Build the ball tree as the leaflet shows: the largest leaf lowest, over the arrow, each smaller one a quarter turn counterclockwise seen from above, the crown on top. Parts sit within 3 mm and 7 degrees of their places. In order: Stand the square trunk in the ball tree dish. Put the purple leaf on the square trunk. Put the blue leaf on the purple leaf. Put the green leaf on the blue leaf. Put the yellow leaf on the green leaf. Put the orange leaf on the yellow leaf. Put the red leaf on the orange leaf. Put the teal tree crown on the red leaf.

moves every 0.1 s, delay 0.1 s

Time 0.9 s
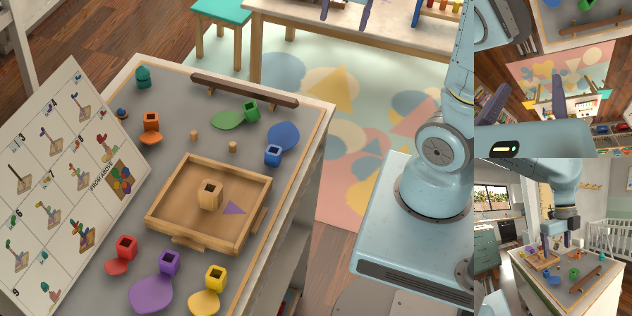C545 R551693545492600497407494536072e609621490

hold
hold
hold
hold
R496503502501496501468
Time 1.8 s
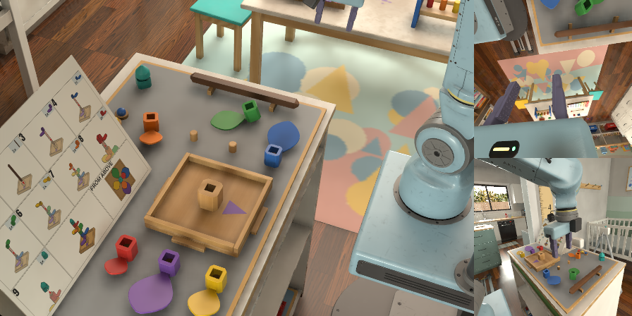C545 R547696546490599500403490524049e607621491

R476514507512478510500
R475513507514478511500
R475511507516478510500
R475511507517478509500
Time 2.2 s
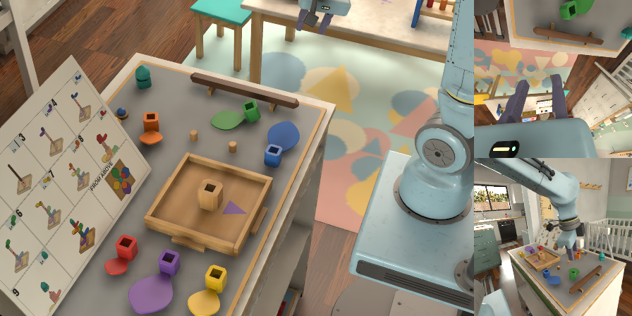C545 R537702549475596512404476489040e605621492

R476513507517478507500
R476518506516477503500
R475523505515476499500
R475530503512475495500
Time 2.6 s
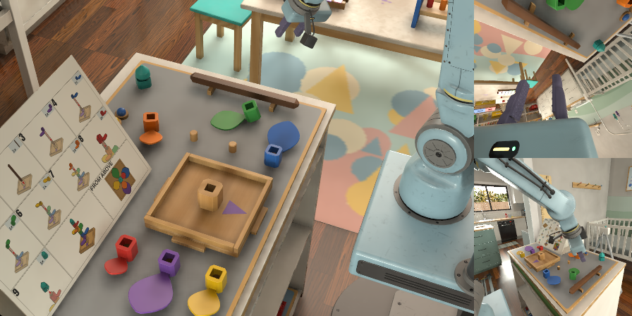C545 R526709552460589523416475451040e600622495

R477535502508475491500
R478540500504476489500
R481542499502477488500
R484536499501480490500
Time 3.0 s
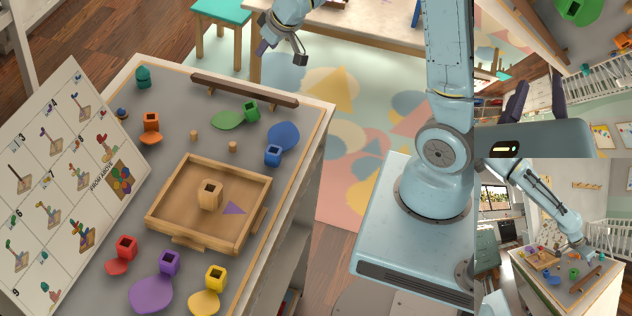C545 R516724553462591520439492421040e586626505

R488528498500485492500
R492519499500490495500
R494513500501493497500
R497507500501496499500
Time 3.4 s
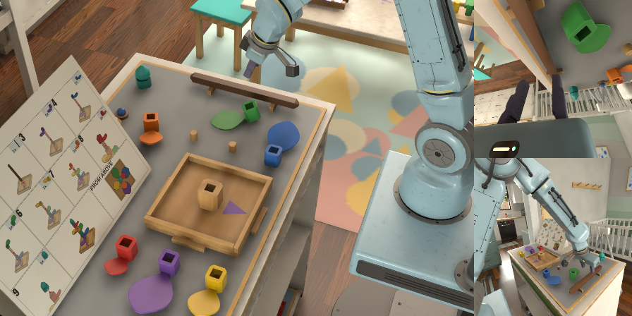C545 R510737553470595512459499409040e574632514

R499503500500498499500
R500501500
hold
hold
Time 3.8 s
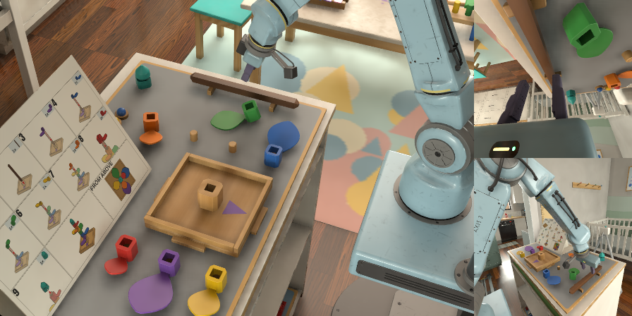C545 R509739553472595511463500407040e573633516

R499505501
R497510502
R495516503
R495519503
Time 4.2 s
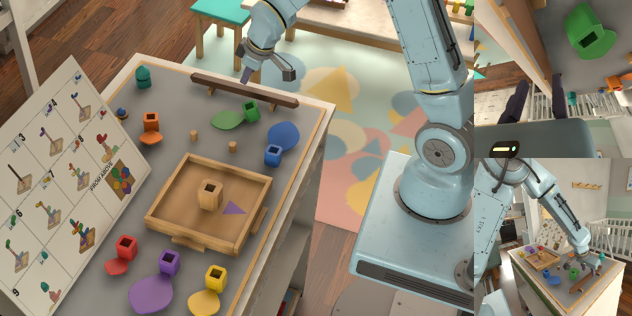C545 R508742553472595511463500407040e571634517

R495520503
R495518502
R495515502
R497513503500499500500
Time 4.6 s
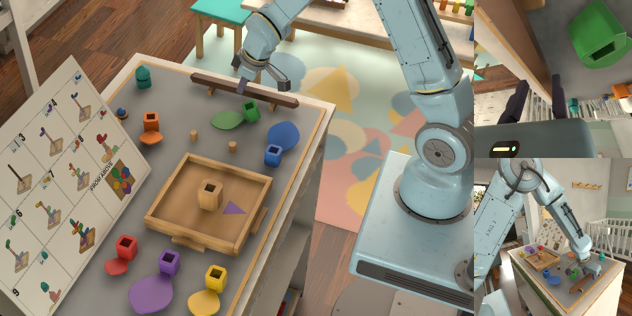C545 R506750555472595511463500407040e566639521

R498510503
R499508503
R499504502
hold
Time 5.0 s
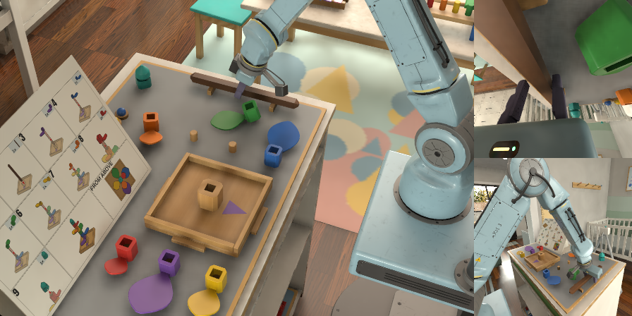C545 R505754556472595511464500407040e563641524

hold
R500500500500500500460
hold
hold
hold
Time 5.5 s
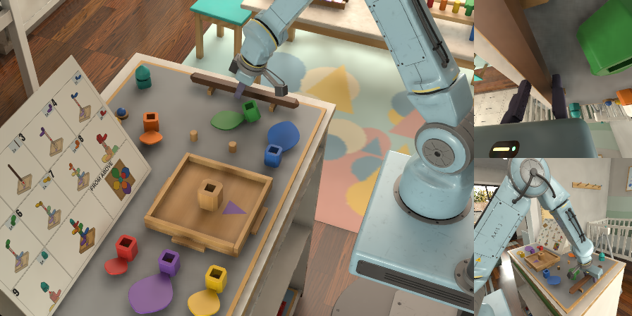C545 R505754556472595511464500407031e562642524

hold
hold
hold
hold
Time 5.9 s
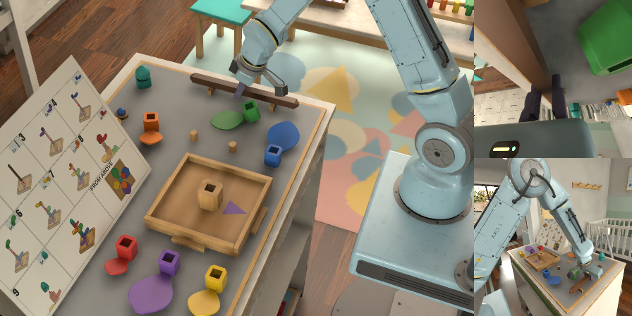C545 R505754556472595511464500407017e563642524

R500493500
R500486500
R500479498501498500500
R498475495503495499500
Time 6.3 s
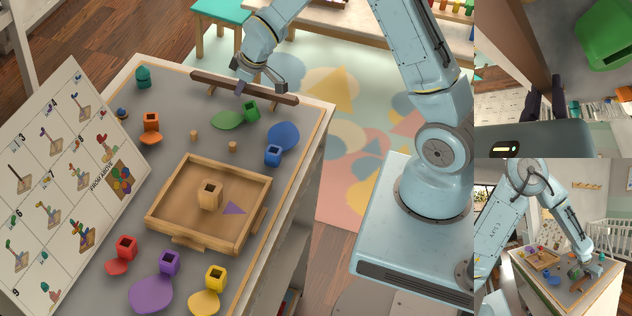C545 R505751556472595511464500407017e564640523

R496473489506488497500
R493474483509481495500
R492477480511477494500
R493481478512476494500
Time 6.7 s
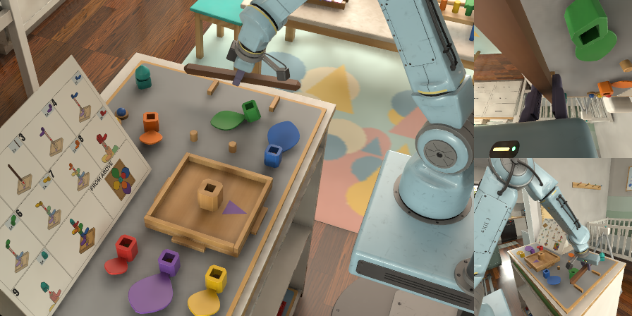C545 R504740551473595514481509402017e568635514

R493483478512476494500
R493484478512476494500
R494485478513476493500
R494486477514476493500
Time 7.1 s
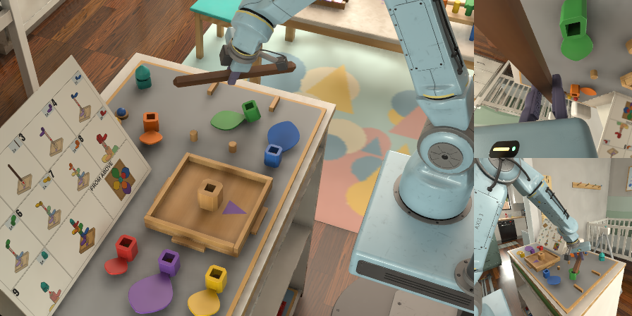C545 R500732542475594523519527406017e570632505

R494486477514477494500
R494486477514477494500
R494487477514477493500
R493487477514478493500
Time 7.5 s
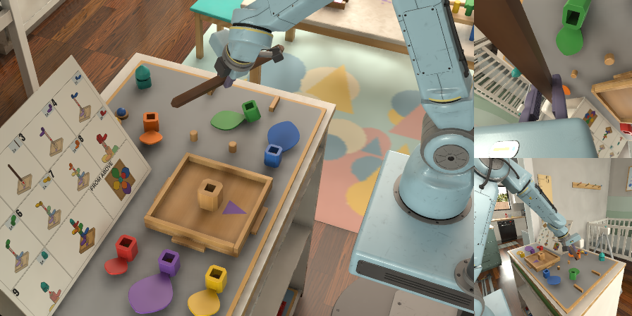C545 R498726532474591534553542427017e572629496

R493487475515478494500
R494486474516478495500
R493486474517478496500
R493486473517478496500
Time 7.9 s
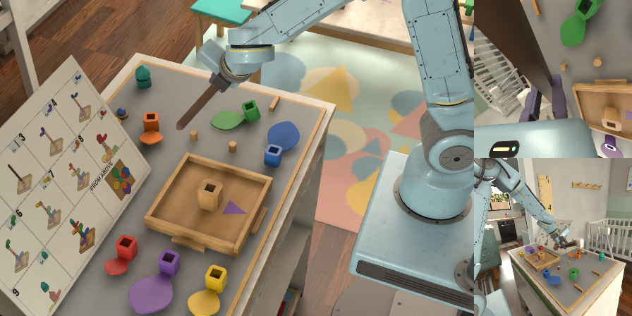C545 R495720521470584545578549460017e575628489

R493487471517478496500
R492486470518479497500
R492487468518479498500
R492487466518479499500
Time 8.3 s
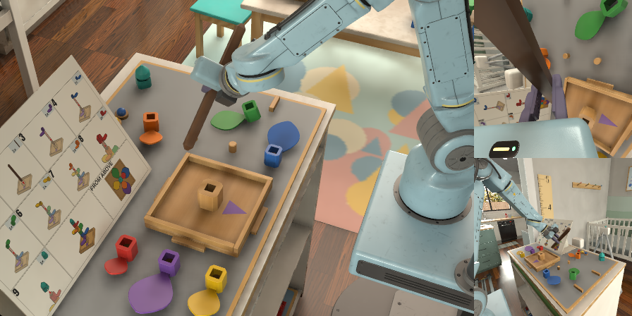C545 R492714508458573554587550502017e578627482

R493487465518479500500
R493489464518479501500
R493490462518479502500
R494491462518479502500
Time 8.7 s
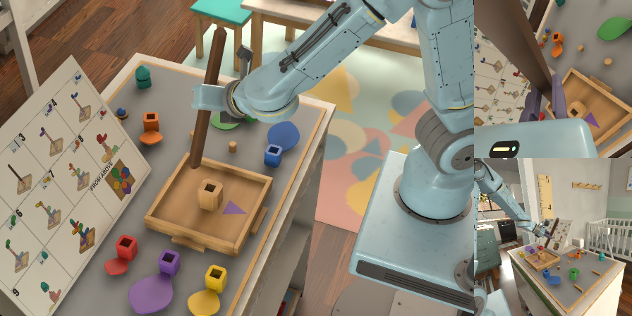C545 R488708493440557556580543542017e580626477

R495493462519479501500
R495494463519480500500
R496496465519480500500
R497497469518482500500
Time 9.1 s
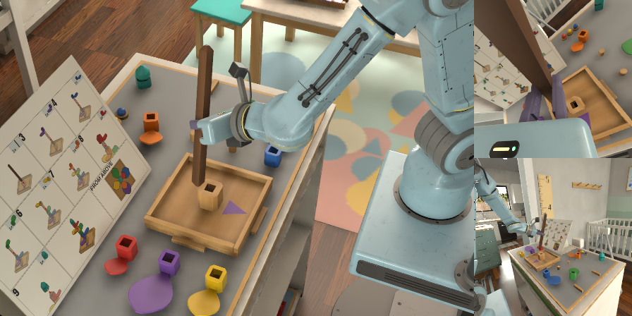C545 R486705476423542548561527575017e580627472

R498498475516485499500
R498499481513488498500
R499500488509492499500
R499500493505496500500
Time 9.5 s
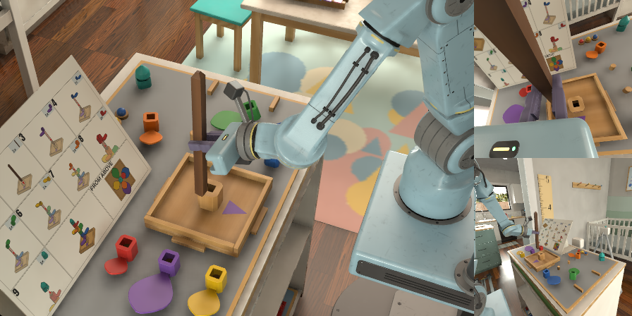C545 R485704465413532538542505591017e579628469

R499500496503498500500
hold
R500500500500499500500
hold
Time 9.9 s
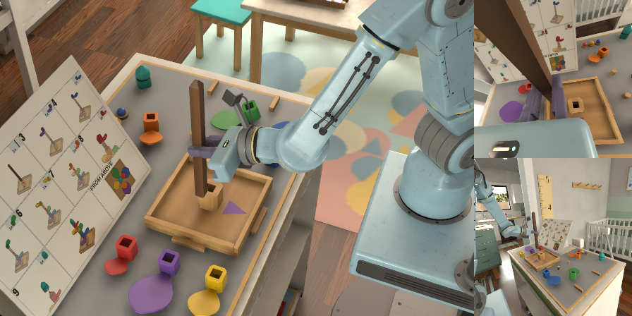C545 R485704462412530536537500593017e579628468

hold
hold
R502500506
R505500512
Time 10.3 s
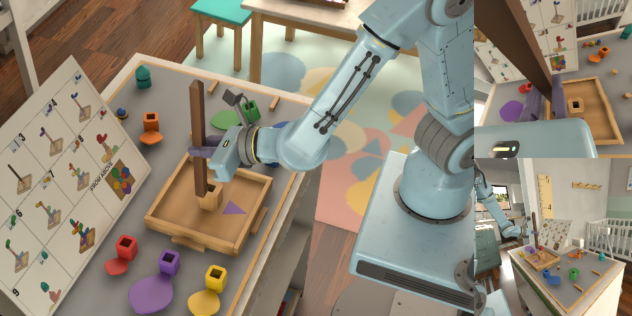C545 R485704463411531535537500593017e579628468

R507502518
R508504521501500500500
R506507518
R504510512
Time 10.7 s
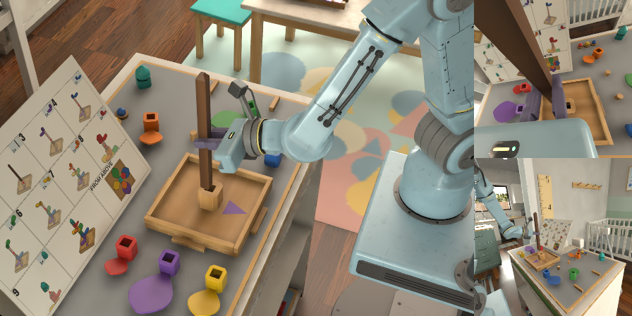C545 R487705470411530535537500593017e581627471

R502511506
R501510503
R501509501
R500510500
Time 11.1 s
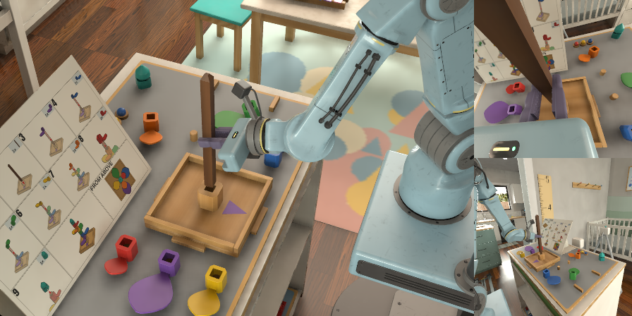C545 R489709473411530535537499593017e578628471

R500510500
R500510500
R500513500
R500516500
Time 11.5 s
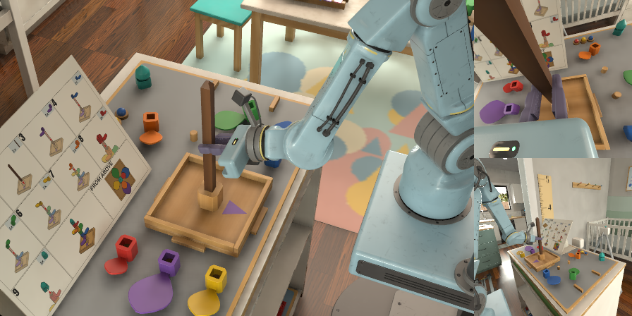C545 R489714473411530535537500593017e574629470

R500515500
R501512500
R501509500
R500507500
